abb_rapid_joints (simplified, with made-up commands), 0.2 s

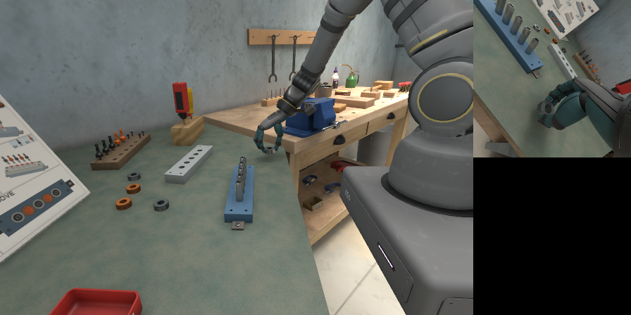R joints 56 30 -10 112 62 47 -123, 323 -312 902, 0 0 -100, 98 18 0, 25, tips 13 19 104, 20 56 106, 6 57 105. Torso joints 580. Base. Camera 348 378 1167, 10 -91 -39, -99 -9 -4
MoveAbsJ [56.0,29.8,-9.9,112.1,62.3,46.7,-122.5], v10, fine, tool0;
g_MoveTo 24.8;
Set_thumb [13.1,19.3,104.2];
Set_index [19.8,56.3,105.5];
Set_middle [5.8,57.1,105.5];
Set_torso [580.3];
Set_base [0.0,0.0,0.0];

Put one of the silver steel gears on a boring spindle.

MoveAbsJ [49.4,19.3,-8.1,121.1,63.5,39.8,-114.0], v300, fine, tool0;
g_MoveTo 9.9;
Set_thumb [13.8,27.9,102.4];
Set_index [19.1,51.6,104.5];
Set_middle [5.6,53.1,104.2];
